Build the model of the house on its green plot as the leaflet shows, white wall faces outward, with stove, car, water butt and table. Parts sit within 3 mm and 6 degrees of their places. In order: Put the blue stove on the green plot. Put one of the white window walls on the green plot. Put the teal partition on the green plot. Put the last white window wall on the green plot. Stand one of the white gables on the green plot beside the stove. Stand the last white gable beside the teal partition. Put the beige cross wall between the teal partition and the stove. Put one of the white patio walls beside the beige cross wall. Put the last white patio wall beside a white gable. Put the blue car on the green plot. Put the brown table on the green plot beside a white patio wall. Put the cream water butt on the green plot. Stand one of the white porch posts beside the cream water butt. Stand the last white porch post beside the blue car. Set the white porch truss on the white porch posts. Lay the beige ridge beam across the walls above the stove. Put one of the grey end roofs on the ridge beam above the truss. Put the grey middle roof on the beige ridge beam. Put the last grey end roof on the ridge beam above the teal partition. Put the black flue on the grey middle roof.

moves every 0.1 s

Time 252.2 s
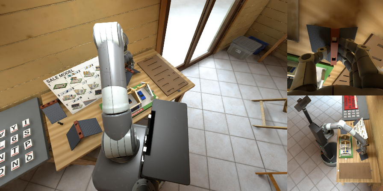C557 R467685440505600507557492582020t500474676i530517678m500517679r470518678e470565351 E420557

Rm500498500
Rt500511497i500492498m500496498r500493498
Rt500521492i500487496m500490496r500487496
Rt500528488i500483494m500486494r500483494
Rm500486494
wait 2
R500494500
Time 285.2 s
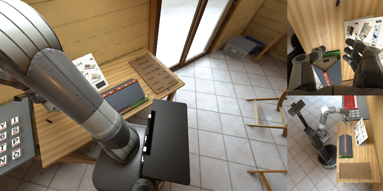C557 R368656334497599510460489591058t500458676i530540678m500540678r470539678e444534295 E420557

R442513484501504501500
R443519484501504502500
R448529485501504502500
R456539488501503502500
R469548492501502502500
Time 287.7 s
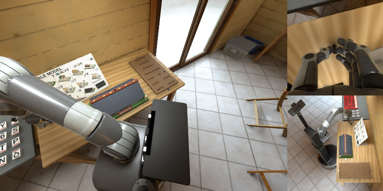C557 R330700324496599512470487594009t500482676i530514678m500515679r470514678e405565301 E420557

Rt500505498i500498499m500497499r500498499
Rt500506497i500498499m500496498r500497499
Rr500498499
Rt500506498i500497499m500494498r500497499
R500499500
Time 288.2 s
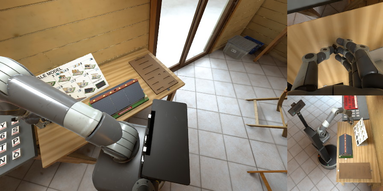C557 R330700324496599512470487594008t500485675i530511677m500516678r470511677e405565301 E420557

R500492500
R501481500m500493498
R504465501
R508452503500499499500
R515446506500498499500
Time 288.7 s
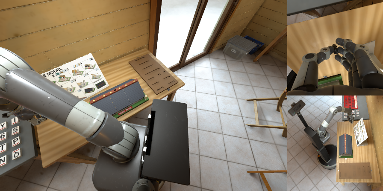C557 R332682325496599513469487594008t500485675i530510676m500516679r470510677e411557299 E420557

R523446508500497500500e536467501
R533451511499495499500
R540457515499494499500
R546465517499493499500
R552473518500492499500
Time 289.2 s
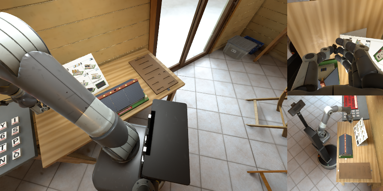C557 R353658332494599512458487590008t500485675i530510676m500516679r470510677e435539298 E420557

R555480520500492499500
R556486521499491499500
R558492521499491498500
R558495521500492498500
R558498521500492499500
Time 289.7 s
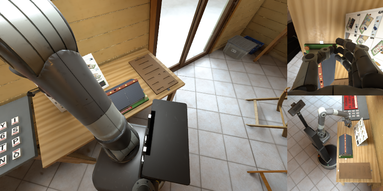C557 R385652343492599511444487582008t500485675i530510676m500516679r470510677e457529292 E420557

R558500521499491499500
R558500521499491499500
R558500521500491499500m500492497
R558501521500491499500
R557501521500492500500
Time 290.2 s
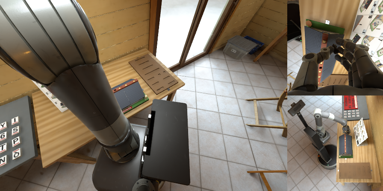C557 R417652355490599509430487571007t500485675i530510676m500515678r470510677e470525285 E420557

R557501521500492500500
R557502520500491499500
R555503520501491499500
R550505518501492499500
R538505514500494499500
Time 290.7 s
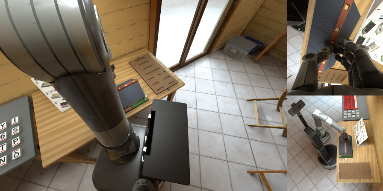C557 R447654365489599507420486559007t500485675i530510676m500515678r470510677e475525284 E420557

R524505509500496499500
R512505505
R504504501
R501502500
R500501500
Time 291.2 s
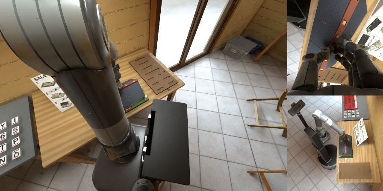C557 R452656367489599507419487557007t500485675i530510676m500515678r470510677e475525286 E420557

hold
hold
R500502499501499502500
R501504499502499504500
R502503499502499503500
R501502499501499502500
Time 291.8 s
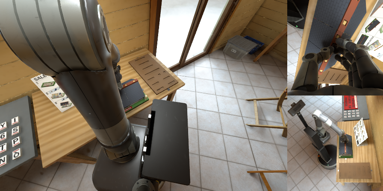C557 R452657366485598509419483555007t500485675i530510676m500515678r470510677e476525286 E420557

R500504500
R500506500
R500508500
R500508500
R500507500
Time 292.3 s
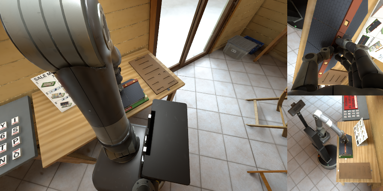C557 R452661366484598509418482555007t500485675i530510676m500515678r470510677e475526288 E420557

R500506500
hold
hold
hold
hold
Rt500504499m500491497
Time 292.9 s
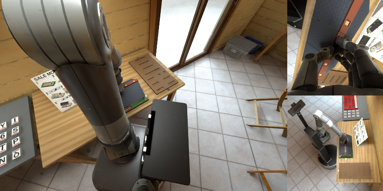C557 R452662366484598509418482555007t500485675i530510676m500515678r470510677e475526290 E420557

hold
hold
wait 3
Rt500503499m500494498
R500500500t500501500m500498500
R500499500t500499500i500501500m500501500r500501500
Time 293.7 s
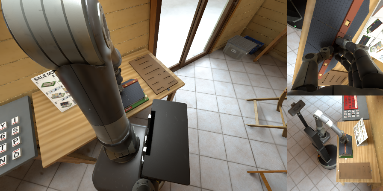C557 R452662366484598509418482555008t500484675i530510676m500515678r470510677e475526289 E420557

Rt500497500i500503500m500502500r500503500
Rt500496500i500504500m500503499r500504500
R500499500t500495499i500506500m500504499r500506500
R500494500t500487500i500515501m500512500r500515501
R500486500t500481500i500521501m500518500r500521501
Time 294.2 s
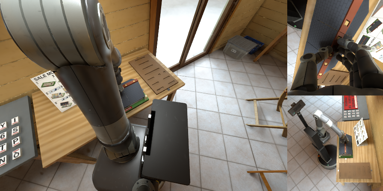C557 R453662366484598509418482555016t500480675i530515676m500519678r470515677e475526288 E420557

R500476500i500519501r500519501
R499466500
R499458501
R500454502r500502500
R500459503
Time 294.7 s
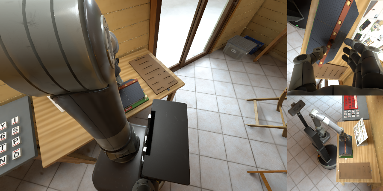C557 R452641367484598510418481555051t500462676i530536678m500536678r470536678e479524276 E420557

R499469503
R499481503
R500490502
R500496501
hold
